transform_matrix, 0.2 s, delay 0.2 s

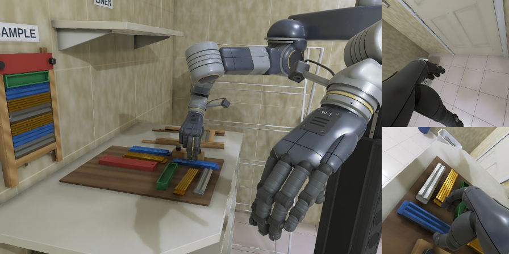R 306 -354 55, -1 0 -100, 71 70 0, 52, tips 15 13 124, 24 80 125, 6 81 125, -10 40 66, -22 39 59. L 522 218 221, 0 0 -100, -100 0 0, 96, tips 15 12 123, 21 -106 124, 4 -106 125, -13 -107 122, -28 -104 102. Base. Camera 817 430 426, -51 -81 -28, -85 52 4
right matrix: -0.701 0.713 -0.007 0.306 0.713 0.701 0.003 -0.354 0.007 -0.003 -1.000 0.055; gripper: 0.052; thumb: 0.015 0.013 0.124; index: 0.024 0.080 0.125; middle: 0.006 0.081 0.125; ring: -0.010 0.040 0.066; little: -0.022 0.039 0.059
left matrix: 0.000 -1.000 -0.002 0.522 -1.000 0.000 -0.001 0.218 0.001 0.002 -1.000 0.221; gripper: 0.096; thumb: 0.015 0.012 0.123; index: 0.021 -0.106 0.124; middle: 0.004 -0.106 0.125; ring: -0.013 -0.107 0.122; little: -0.028 -0.104 0.102
base: 0.000 0.000 0.000

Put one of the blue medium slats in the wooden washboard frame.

right matrix: -0.699 0.715 -0.006 0.305 0.715 0.699 0.002 -0.354 0.006 -0.003 -1.000 0.045; gripper: 0.042; thumb: 0.015 0.019 0.124; index: 0.024 0.075 0.125; middle: 0.006 0.076 0.125; ring: -0.010 0.041 0.065; little: -0.021 0.039 0.059
